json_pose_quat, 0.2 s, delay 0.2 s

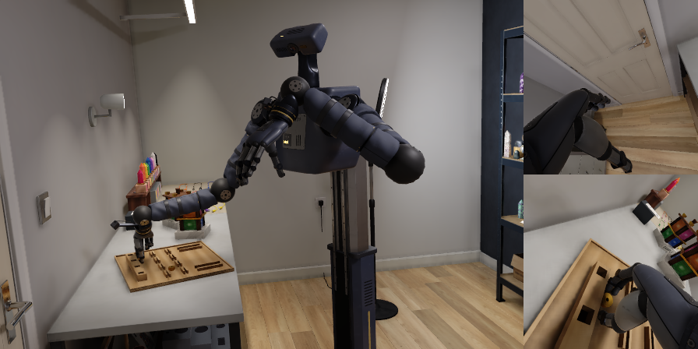R 505 -533 25, -1 -2 -100, -24 -97 2, 35, tips 15 22 124, 24 71 125, 6 72 125, -10 40 66, -21 39 59. L 457 320 435, 0 0 -100, -100 0 0, 96, tips 15 12 123, 21 -106 124, 4 -106 125, -13 -107 122, -28 -104 102. Base. Camera 1071 1307 625, -52 -84 -16, -84 54 -6
{"right": {"position": [0.505, -0.533, 0.025], "rotation": [0.009, 0.993, -0.118, -0.002], "gripper": 0.035, "thumb": [0.015, 0.022, 0.124], "index": [0.024, 0.071, 0.125], "middle": [0.006, 0.072, 0.125], "ring": [-0.010, 0.040, 0.066], "little": [-0.021, 0.039, 0.059]}, "left": {"position": [0.457, 0.320, 0.435], "rotation": [0.000, 0.708, -0.707, -0.002], "gripper": 0.096, "thumb": [0.015, 0.012, 0.123], "index": [0.021, -0.106, 0.124], "middle": [0.004, -0.106, 0.125], "ring": [-0.013, -0.107, 0.122], "little": [-0.028, -0.104, 0.102]}, "base": [0.000, 0.000, 0.000]}

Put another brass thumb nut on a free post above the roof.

{"right": {"rotation": [0.009, 0.993, -0.119, -0.001], "gripper": 0.016, "thumb": [0.015, 0.030, 0.124], "index": [0.024, 0.064, 0.125], "middle": [0.006, 0.065, 0.125]}, "left": {"position": [0.457, 0.320, 0.436]}}
